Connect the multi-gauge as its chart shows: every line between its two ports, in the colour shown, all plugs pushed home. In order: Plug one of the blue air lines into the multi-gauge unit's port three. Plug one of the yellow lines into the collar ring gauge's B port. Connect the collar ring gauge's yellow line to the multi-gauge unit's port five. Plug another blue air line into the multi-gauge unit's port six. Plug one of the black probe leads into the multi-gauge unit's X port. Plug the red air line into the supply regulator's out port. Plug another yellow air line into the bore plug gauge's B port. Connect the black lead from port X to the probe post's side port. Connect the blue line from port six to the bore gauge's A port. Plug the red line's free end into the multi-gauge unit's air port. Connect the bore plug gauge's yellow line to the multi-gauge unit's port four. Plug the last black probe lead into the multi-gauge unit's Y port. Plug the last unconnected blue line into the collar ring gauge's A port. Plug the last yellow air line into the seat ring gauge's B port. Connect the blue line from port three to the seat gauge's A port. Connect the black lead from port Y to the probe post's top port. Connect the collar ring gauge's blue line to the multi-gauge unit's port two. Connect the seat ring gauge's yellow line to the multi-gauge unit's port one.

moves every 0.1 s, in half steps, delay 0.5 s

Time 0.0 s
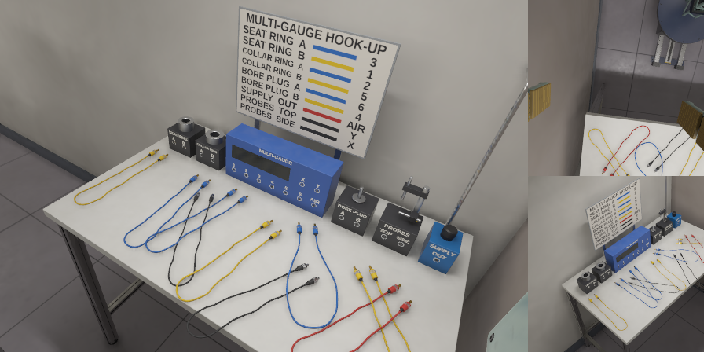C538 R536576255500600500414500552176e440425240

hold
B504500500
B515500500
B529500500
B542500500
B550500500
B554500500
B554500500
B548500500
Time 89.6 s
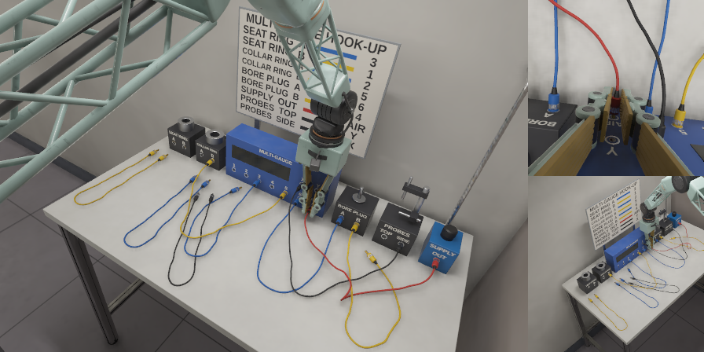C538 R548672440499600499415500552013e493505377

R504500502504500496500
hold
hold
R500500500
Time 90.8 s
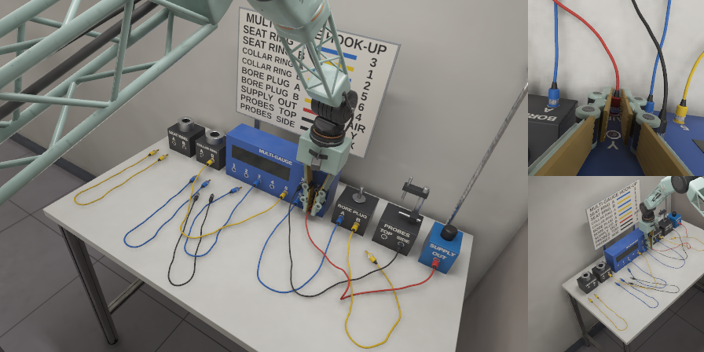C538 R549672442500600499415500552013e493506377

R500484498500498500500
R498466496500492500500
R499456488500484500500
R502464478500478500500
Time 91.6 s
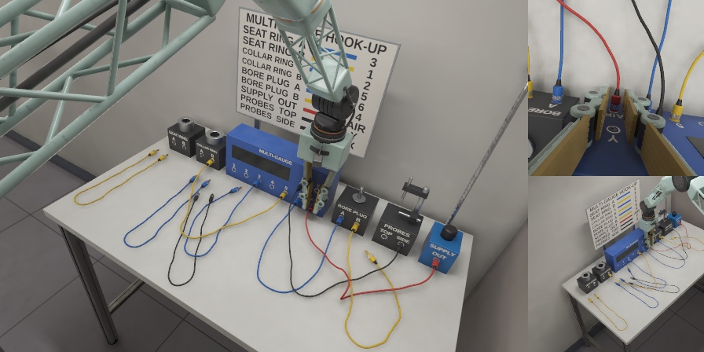C538 R549667441500600500412500548022e492503376

R534498462500466500500
R553498456500466502500
R566500451500466502500
R572502452498466500500
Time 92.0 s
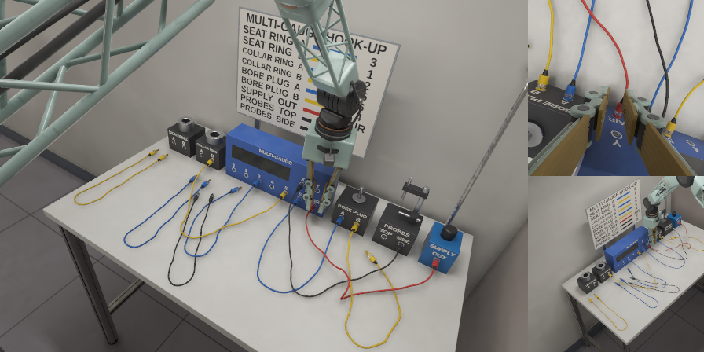C538 R550663434500600500404500527025e493497372

R574500452498466500500
R576500450500466498500
R574502450500466498500
R572500452500468498500
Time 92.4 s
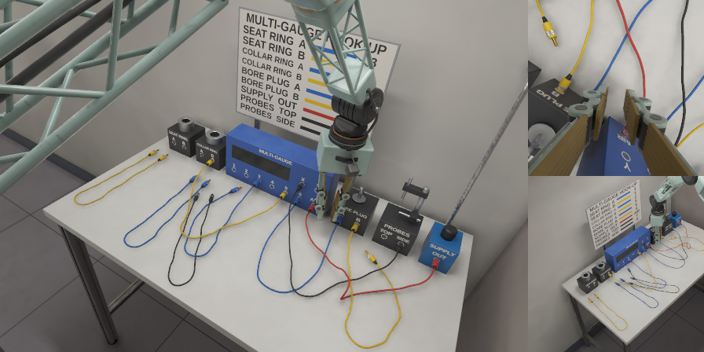C538 R559663425500600500400500501026e497496367

R561500461500474498500
R544500471500480498500
R522502484498490498500
hold
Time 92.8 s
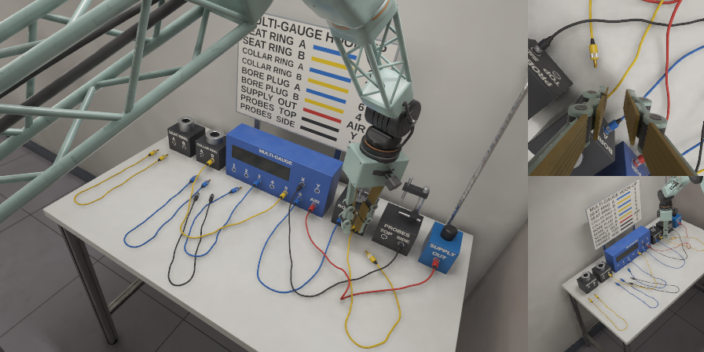C538 R575663414499600500403499475026e507500359

hold
hold
R505514489500498498500
R511530477
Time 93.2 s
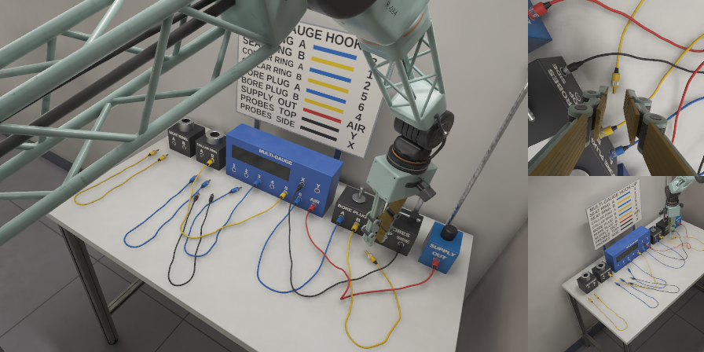C538 R587663407499600501410499457026e514503352

R513546475
R510552483
R503550492
R500542498
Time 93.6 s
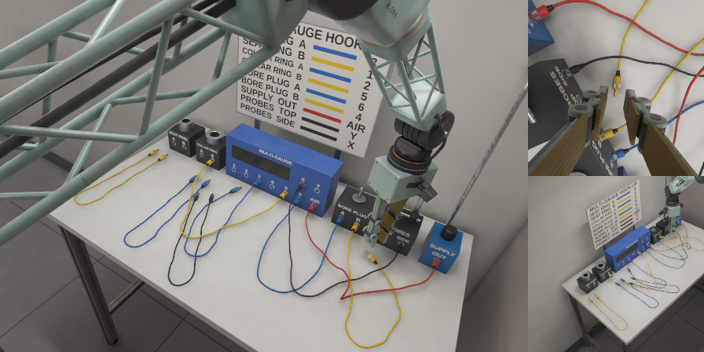C538 R587663406500600500410500457026e514503352

R500526500
R500516500
R500508500
hold
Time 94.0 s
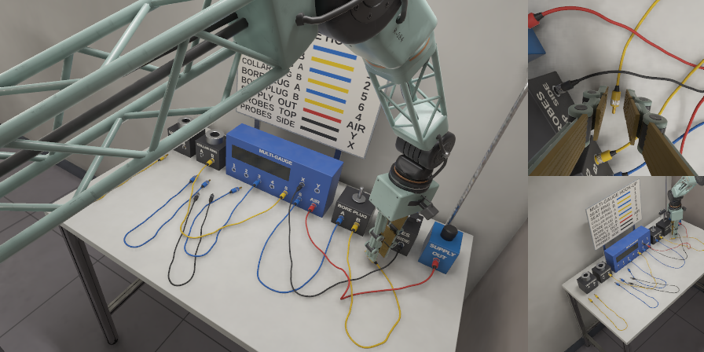C538 R589674402499600500410500456026e518508351

hold
R500500500500498500490
R500500500500498500474
hold
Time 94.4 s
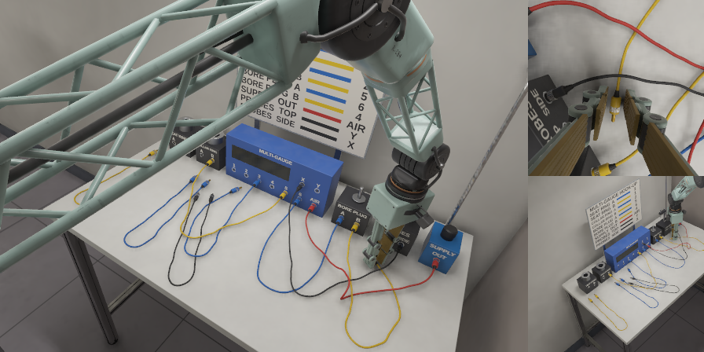C538 R590679402500600500410500456026e520513352

hold
hold
hold
hold
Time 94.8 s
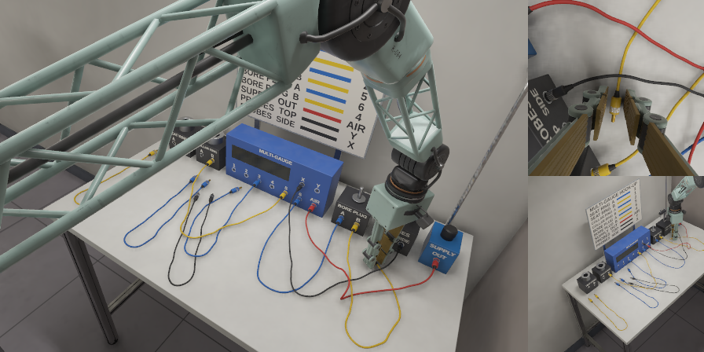C538 R590679402500600500410500455026e520513352

hold
R496478502500506500500
R493452505500512500500
R489422509500518500500
R485406510498522502500
R470400517498526504500
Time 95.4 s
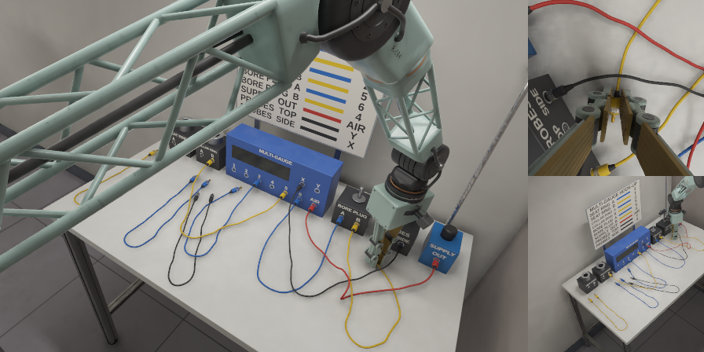C538 R590679402500600500410500455013e520513352

R457408525498530502500
R433444539498530502500
R414476551498528504500
R405496556498526504500
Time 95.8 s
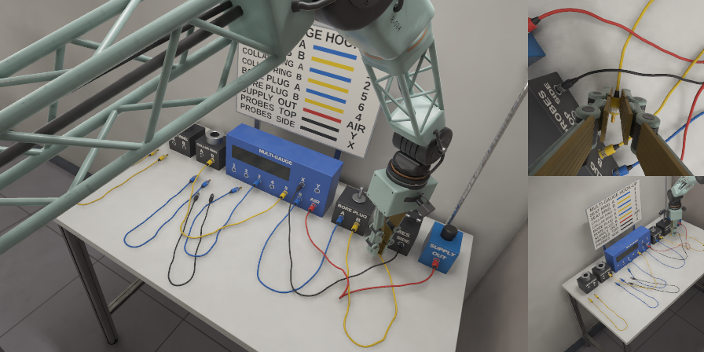C538 R588667403501600501406501465013e516505351

R401498555500526502500
R401500555500526502500
R403500556502524502500
R403500554502524504500
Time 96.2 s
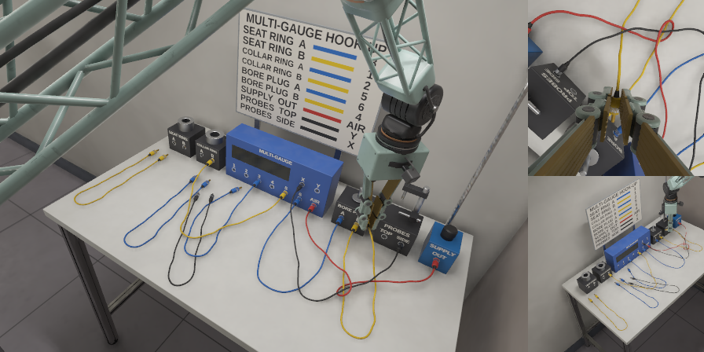C538 R576651410501600500401501487013e506491352

R403500554502526504500
R403500556500526502500
R403500556500526502500
R401498555500526502500
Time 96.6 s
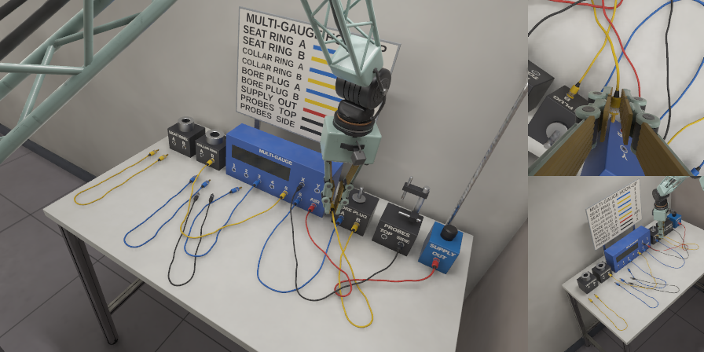C538 R555650422502600500400502507013e494485361

R405500554502524504500
R414504551502522504500
R428512546502522502500
R456528537502516502500
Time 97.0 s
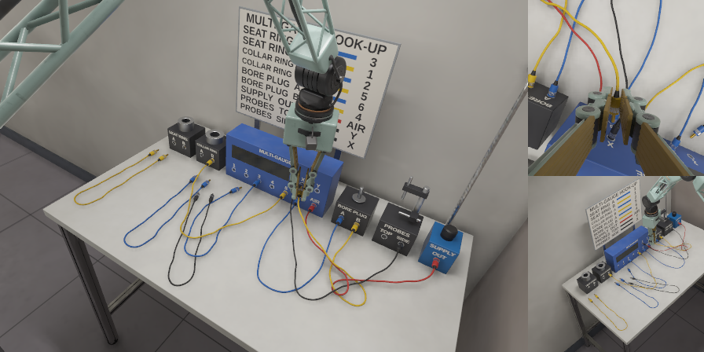C538 R534651434501600500404501527013e482482369

R485542526502508502500
R504550521
R510550517502502502500
R512550517502504500500
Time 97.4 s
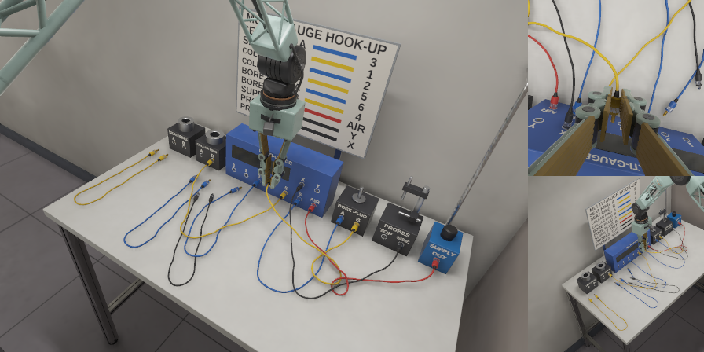C538 R514651446501600499410501544013e470481377

R510548517
R508544517502502498500
R509538513502502498500
R505522507502502498500
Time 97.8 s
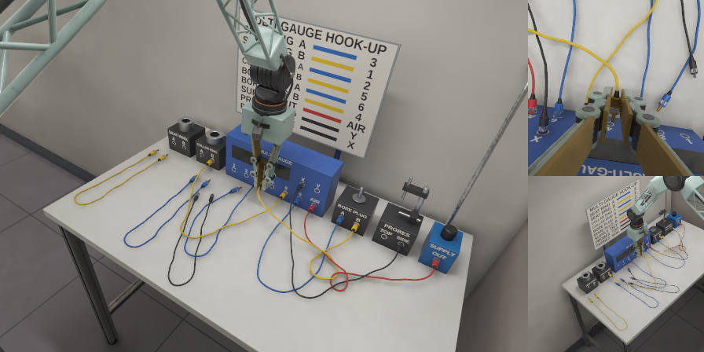C538 R511660452500600499413500549013e469488383

hold
hold
hold
R504500504
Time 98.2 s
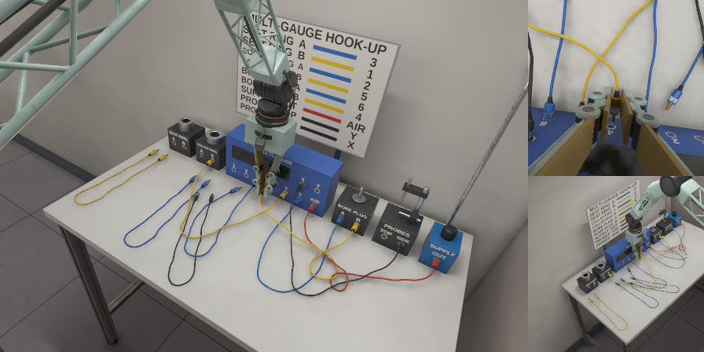C538 R513670456499600499414500551013e472498388

R505500509
R507500513
R508500515
R508500515
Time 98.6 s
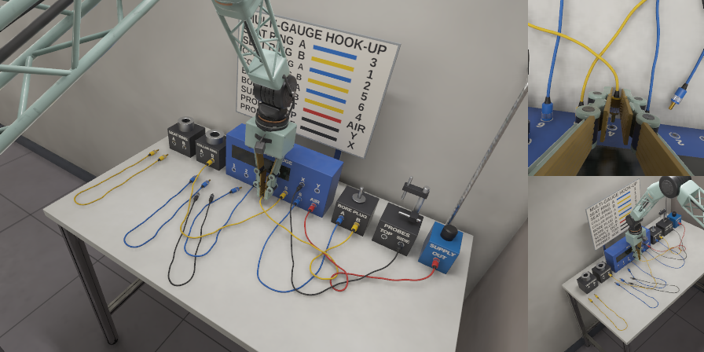C538 R514672456500600500414500552013e472500389

R510500517
R510500517
R510500517
R512500521504500498500
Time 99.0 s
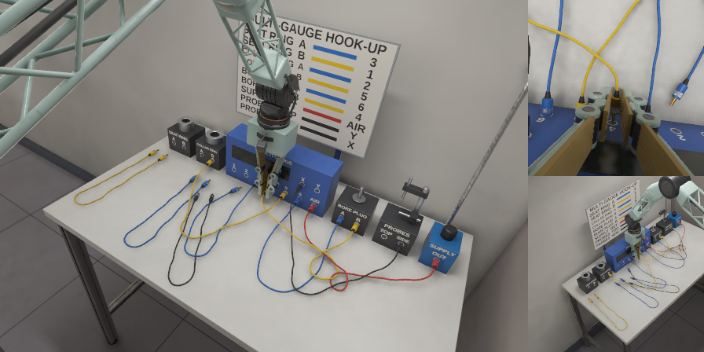C538 R515672458500600499414500552013e473501389

R513500524
R507500513
R503500506
R502500504
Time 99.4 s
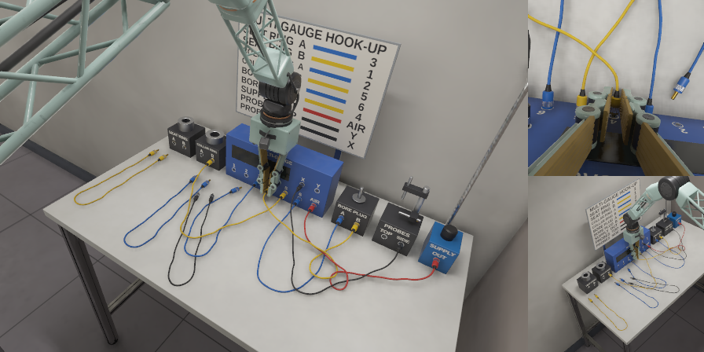C538 R516672460499600498414500552013e473504391

hold
hold
R500500500
hold
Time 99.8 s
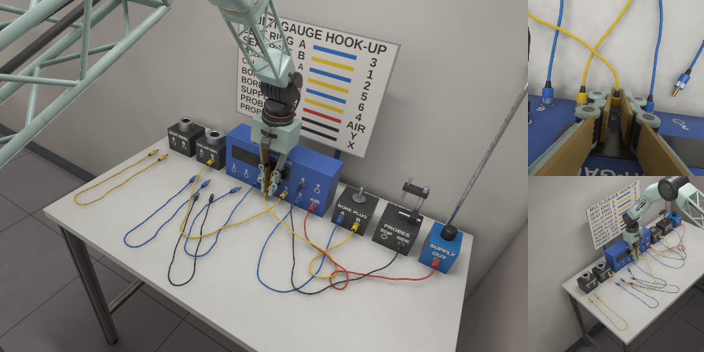C538 R517672461499600499415500552013e474505391

R500500500500500500500
hold
R500500500500500500510
R500500500502500500509
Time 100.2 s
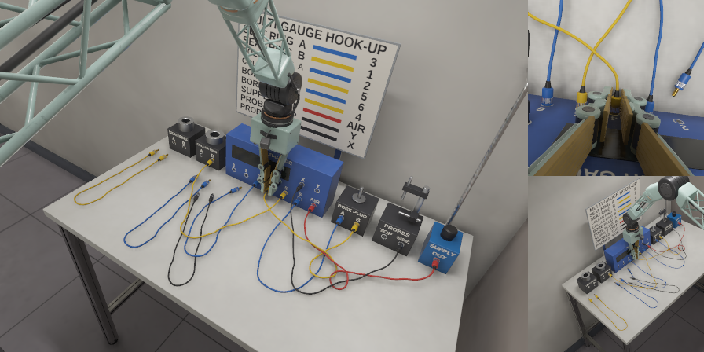C538 R517672461500600499415500552013e473504391

hold
R500500500
hold
hold
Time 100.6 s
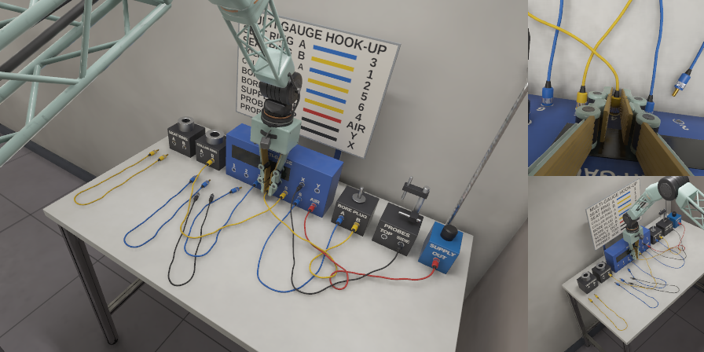C538 R517672461499600499414500552013e473504391

R500494500500498498500
R498476500500496498500
R484462496500490500504
R458458493500482500500
R430466492500478500500
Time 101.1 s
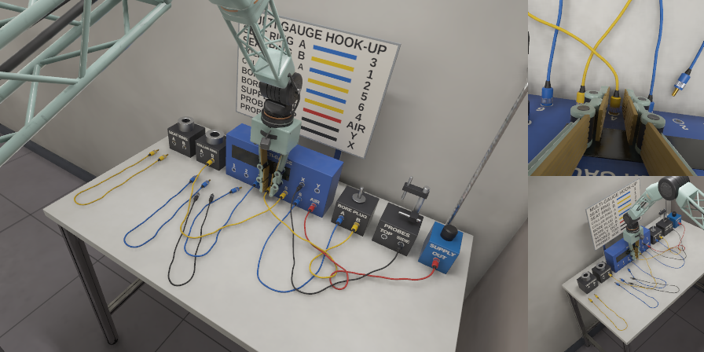C538 R517672461499600500414499552022e474504390

R410482494498476500500
R404496497498474500500
R400502499498474502500
R402498497498474502500
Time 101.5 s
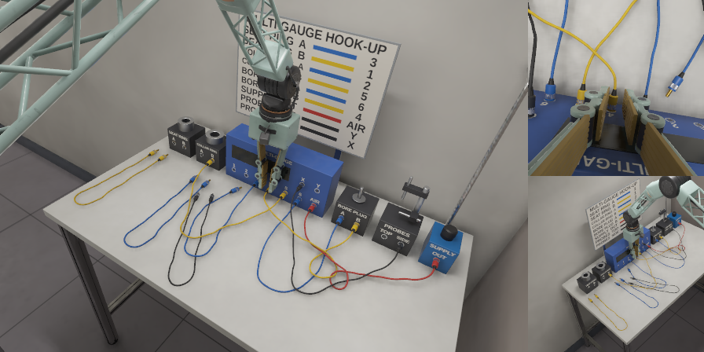C538 R515667461500600500412500547024e472500389

R408500498498476502500
R418500497498478502500
R438500497500484504500
R462500498500490504500
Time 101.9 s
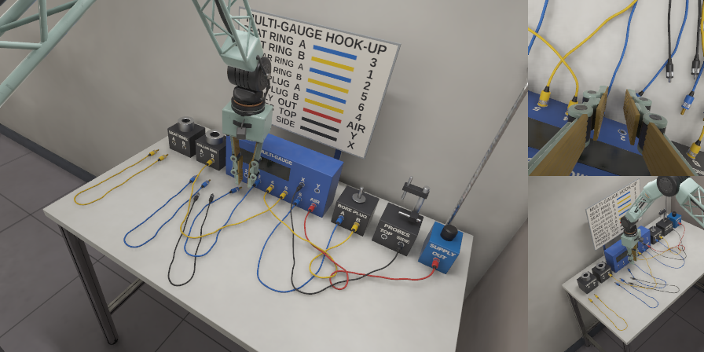C538 R495663460501600501404501529026e461490389

R486502500
hold
R502500500
R500500500
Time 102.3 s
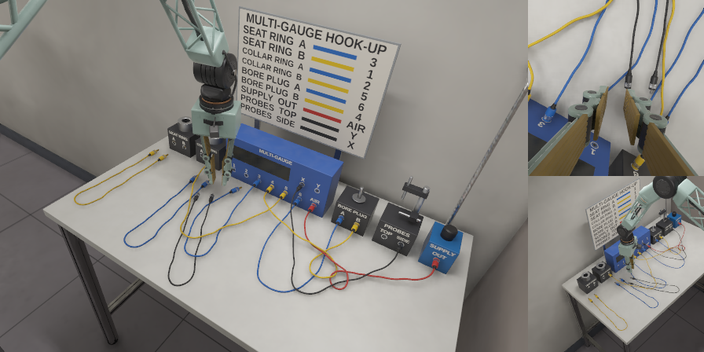C538 R476663459502600500401502512026e448485392

R498506496500500502494
R498518484
R497534475500500500500
R496546477
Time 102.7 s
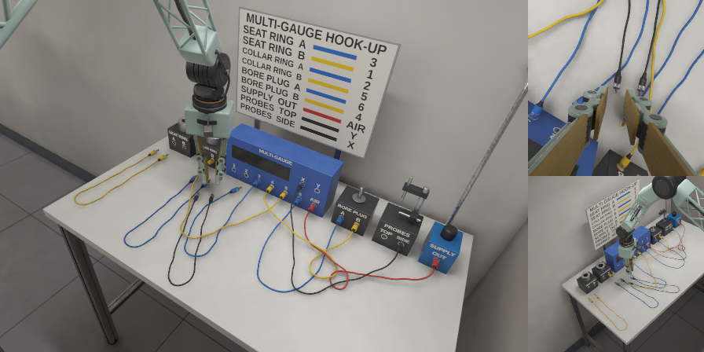C538 R472663459501600500400501509026e446485392

R498550484
R499544492
R498534498
R500524500
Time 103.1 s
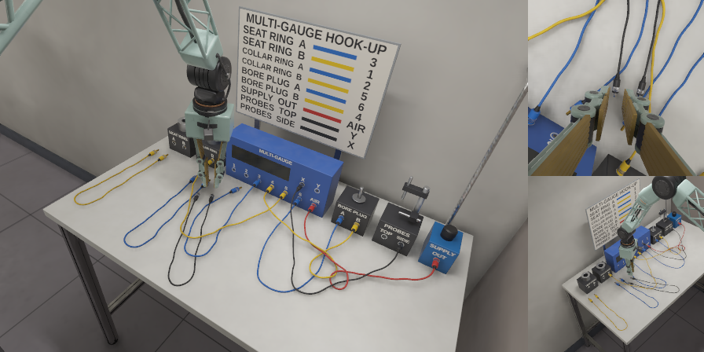C538 R472666457500600500400500509020e446485392

R500514500
hold
hold
hold
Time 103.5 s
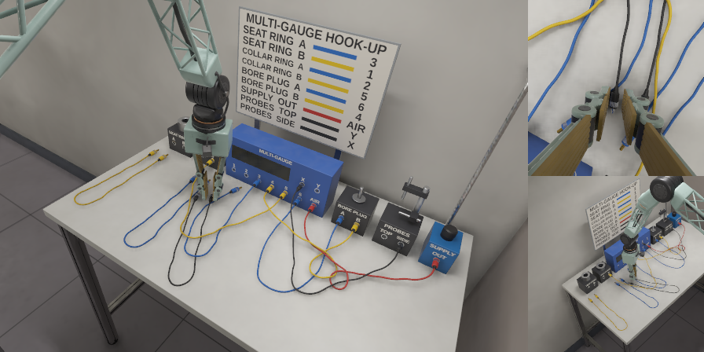C538 R471676454500600500400500509020e448491395

R500502500500500500480
hold
hold
hold
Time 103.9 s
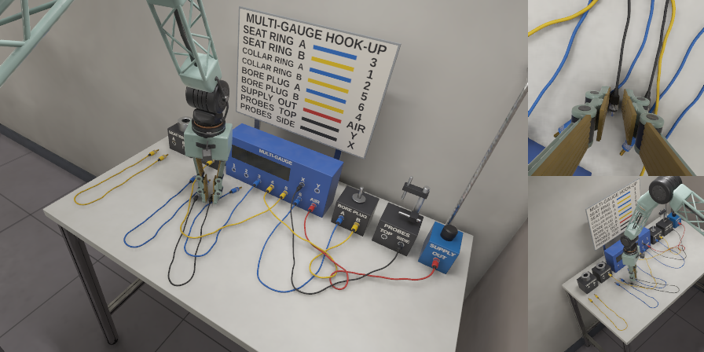C538 R471678454500600500400500509020e449493397

hold
hold
hold
hold
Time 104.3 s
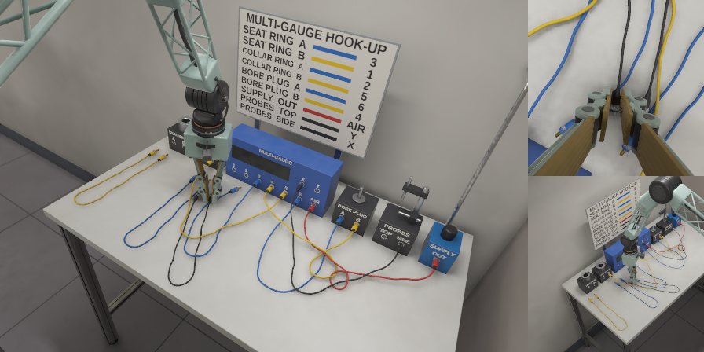C538 R471678454500600500400500509012e448493397

R504480498500504500500
R508454499500506500500
R512422497500508500500
R519404496498512500500
R533400492498516502500
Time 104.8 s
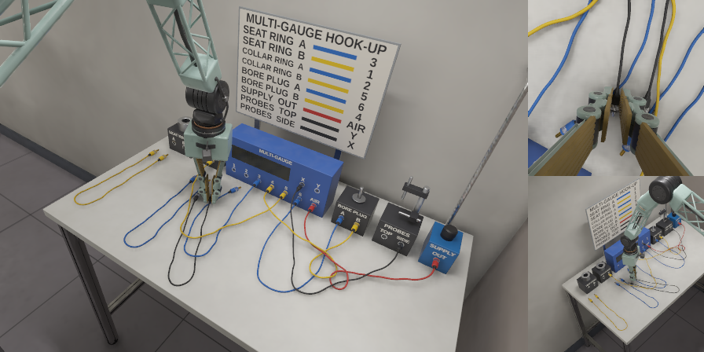C538 R471678454500600500400500509012e449493397

R552410488498516502500
R577444480498516502500
R597474475498516502500
R610496472498514500500
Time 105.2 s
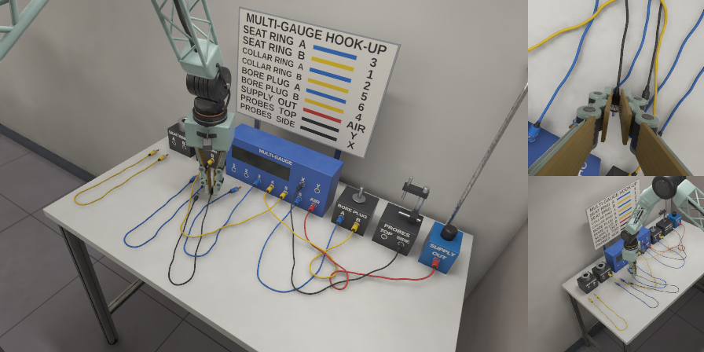C538 R474666454501600501401500514012e448486392

R610500470498514498500
R608502468500514498500
R610502470500514496500
R610500470500514496500
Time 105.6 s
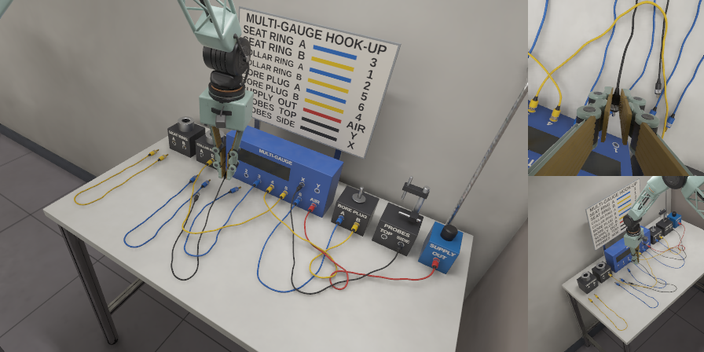C538 R486650450500600501403500526012e452475382

R608500470498514496500
R608500470500514498500
R602504473500514498500
R584510485500510496500
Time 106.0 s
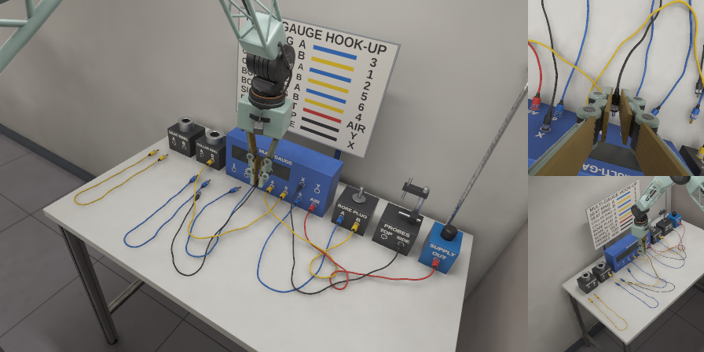C538 R510650443498600500407498536012e466478377

R560522501500508496500
R537530514498506496500
R520530520500504496500
R508520515
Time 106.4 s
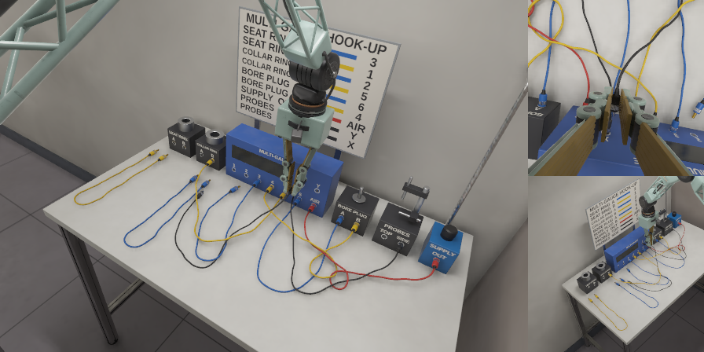C538 R534650436498600500411498546012e480483371

hold
hold
hold
hold
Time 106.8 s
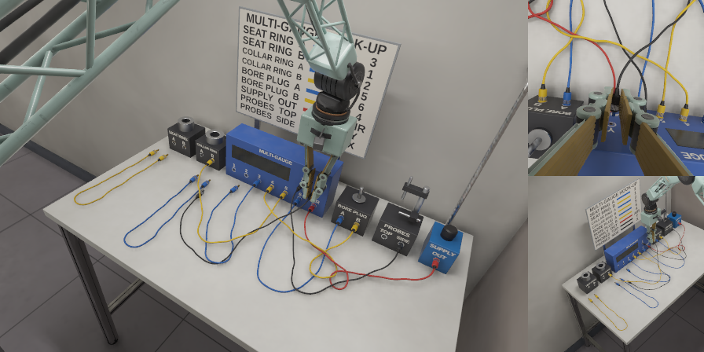C538 R546655437498600499414499551012e489491370

R502500504
R505500509
R509500513
R510500515
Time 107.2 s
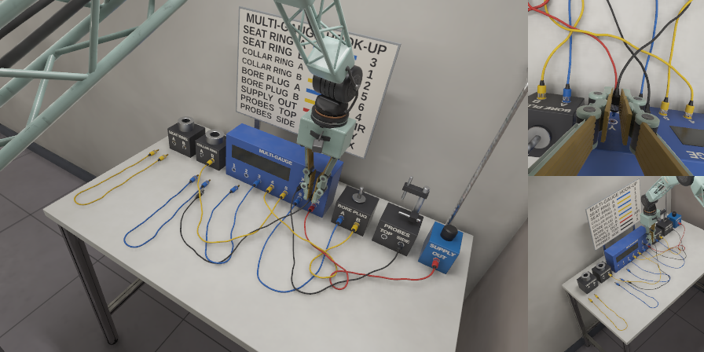C538 R547656438500600500414500552012e489493372

R510500517
R510500519
R512502521
R513502524
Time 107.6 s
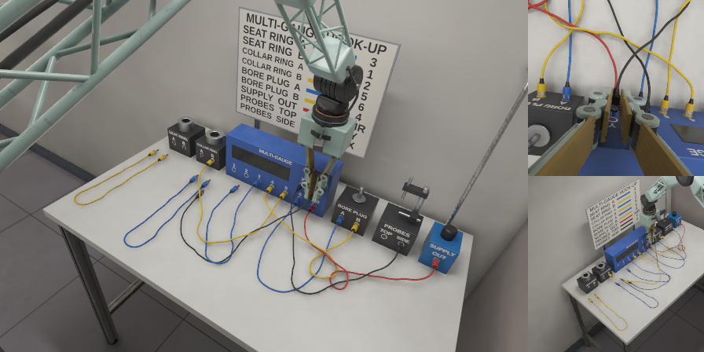C538 R547656439500600500414500552012e489493372

R507502511
R502502504
hold
R502500504
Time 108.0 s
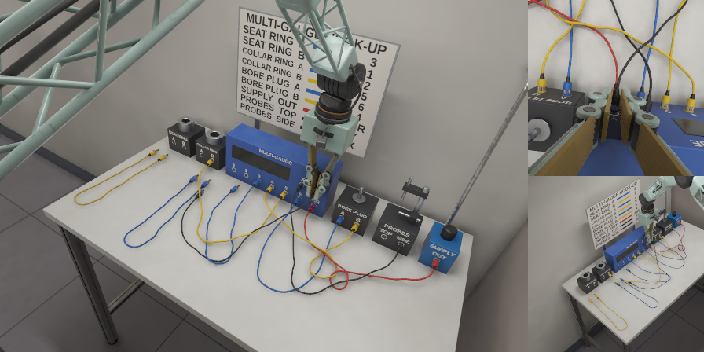C538 R549656442499600499414500552012e490496374

hold
hold
R500500500500500500500
hold
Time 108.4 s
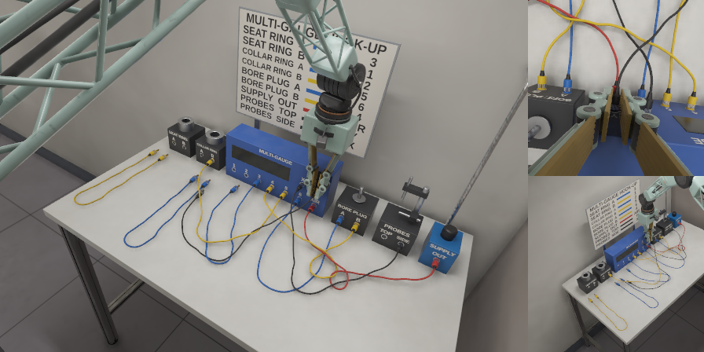C538 R549656442500600500414500552012e490497374

R500500500500500500500
hold
R500500500500500500511
hold
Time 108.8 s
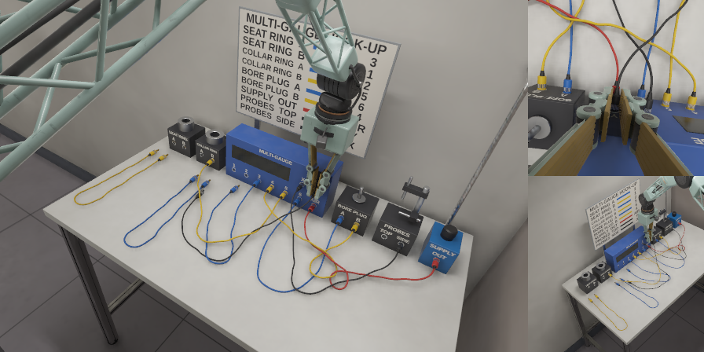C538 R549656442499600500414500552012e490497374

hold
hold
R498494500500498498500
R496476498502494498500
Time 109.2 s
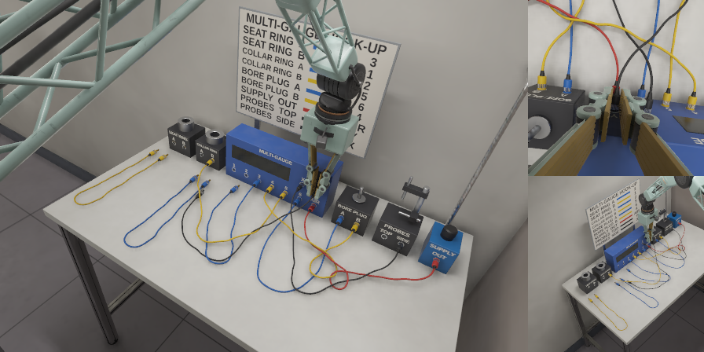C538 R549656442499600500414500552012e490496374

R482462502502492498500
R450464515500494500500
R420478529498496500500
R407490536
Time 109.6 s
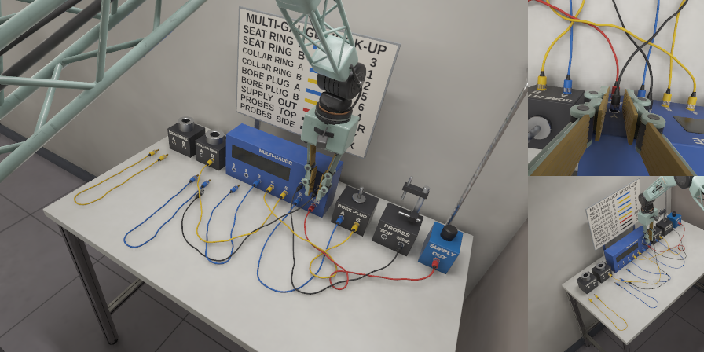C538 R549656442499600499414500552023e490497374

R403498539
R403502541
R403500541
R403500541
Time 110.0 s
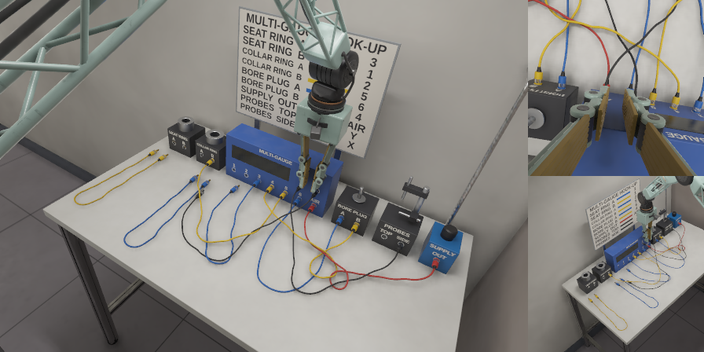C538 R542649444500600501412500548023e486490373

R403500541
R403500541
R403500541
R403500541
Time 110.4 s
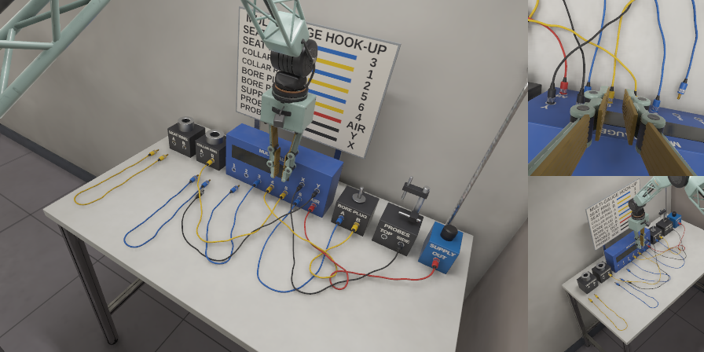C538 R521649453501600500412501547023e473486379

R405500542
R403500541
R403504541502498504503
R405514540
